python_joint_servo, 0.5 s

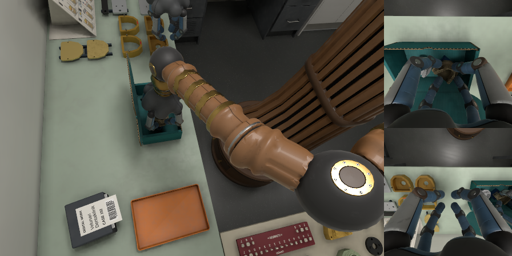R joints 50 85 -99 111 82 -83 16, 632 -219 1033, 0 0 -100, 70 71 0, 29, tips 0 -25 179, 24 0 178, 0 24 179, -25 0 179. L joints 27 81 -108 92 77 -71 25, 696 55 917, 5 -1 -100, -71 70 -4, 40, tips 0 26 175, 35 1 178, 0 -33 179, -34 2 178. Torso joints 439. Base. Camera 744 397 1624, -19 -37 -91, -97 20 12
right.servo_j([0.881, 1.490, -1.733, 1.942, 1.431, -1.447, 0.280])
right.gripper.move(0.029)
right.move_thumb(0.000, -0.025, 0.179)
right.move_index(0.024, 0.000, 0.178)
right.move_middle(0.000, 0.024, 0.179)
right.move_ring(-0.025, 0.000, 0.179)
left.servo_j([0.469, 1.415, -1.887, 1.604, 1.342, -1.237, 0.429])
left.gripper.move(0.040)
left.move_thumb(0.000, 0.026, 0.175)
left.move_index(0.035, 0.001, 0.178)
left.move_middle(0.000, -0.033, 0.179)
left.move_ring(-0.034, 0.002, 0.178)
torso.move(0.439)
base.move(0.000, 0.000, 0.000)

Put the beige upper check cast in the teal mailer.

right.move_index(0.025, 0.000, 0.178)
left.servo_j([0.456, 1.380, -1.917, 1.564, 1.311, -1.200, 0.423])
left.gripper.move(0.024)
left.move_thumb(0.000, 0.008, 0.165)
left.move_index(-0.002, -0.001, 0.157)
left.move_middle(0.000, 0.003, 0.156)
left.move_ring(0.002, 0.000, 0.157)
